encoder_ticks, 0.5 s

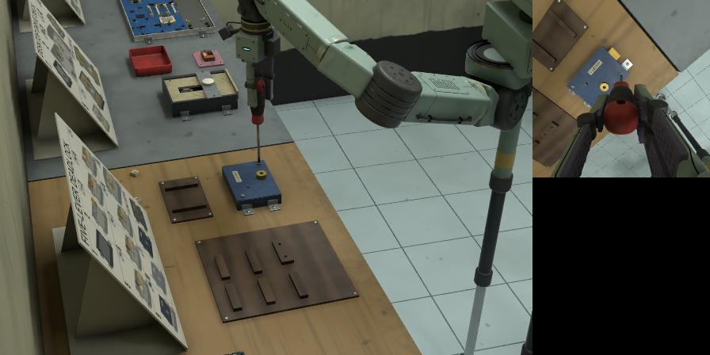R joints -37 109 71 92 69 108 -22, 705 -110 194, 0 0 -100, -64 -77 0, 31. Torso joints 577. Base. Camera 982 1520 1063, -15 -82 -55, -98 18 -1
1633,3291,2853,3093,2835,3272,1800,31,577,0,0,2048

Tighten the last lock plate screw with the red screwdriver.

1635,3285,2851,3096,2840,3274,2536,22,577,0,0,2048
